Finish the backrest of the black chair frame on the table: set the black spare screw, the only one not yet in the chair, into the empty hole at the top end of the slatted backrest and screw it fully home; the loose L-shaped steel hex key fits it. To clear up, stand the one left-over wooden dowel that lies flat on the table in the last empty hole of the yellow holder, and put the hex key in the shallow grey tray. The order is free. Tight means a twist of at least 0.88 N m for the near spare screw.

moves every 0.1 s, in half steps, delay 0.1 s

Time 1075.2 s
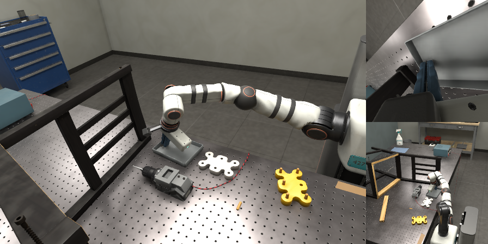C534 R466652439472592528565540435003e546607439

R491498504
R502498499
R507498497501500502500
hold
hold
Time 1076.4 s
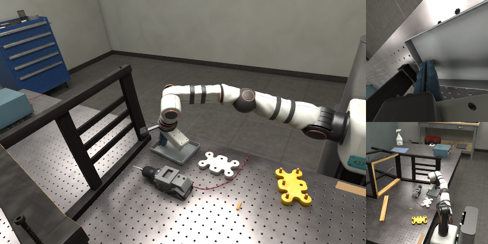C534 R464652440471591529565541436003e545607436

R499496506498500500510
R493490511500500500508
hold
R502496500500498502510
R507496497
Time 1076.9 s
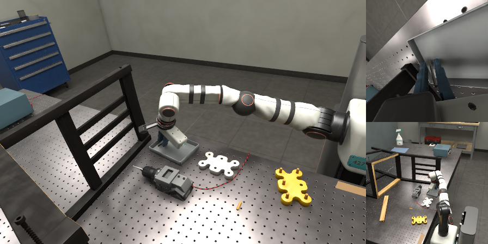C534 R463651441472591529565541436016e544609433

R510496494500500500511
R512494491
R515494489500500500507
R515494489
R515494489500500500507
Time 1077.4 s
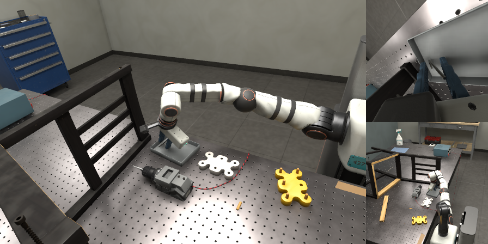C534 R464649439471591528565541436032e545606436

R515494487
R515496487500500500506
R515494487
R515496489500502500505
R515496489
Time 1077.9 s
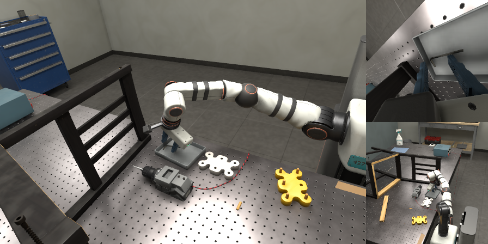C534 R468648436471591528565541436046e547604439

R512496491
R510496490
R510496492
R510488494
R509478496
